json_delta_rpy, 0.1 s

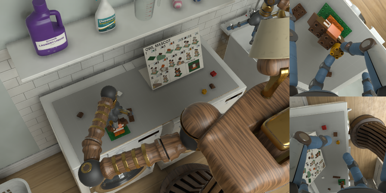R 474 -476 439, 0 0 -100, -62 79 0, 44, tips 0 -32 179, 143 0 160, 0 32 179, -145 0 158. L 521 410 143, -1 0 -100, -100 4 1, 24, tips 0 22 178, 124 0 174, 0 -22 178, -116 0 177. Base. Camera -266 741 1674, 46 -32 -83, -50 -86 5

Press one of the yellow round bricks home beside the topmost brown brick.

{"left": {"position": {"x": -0.1, "y": -0.3, "z": -1.1}, "grip": 0.05}}
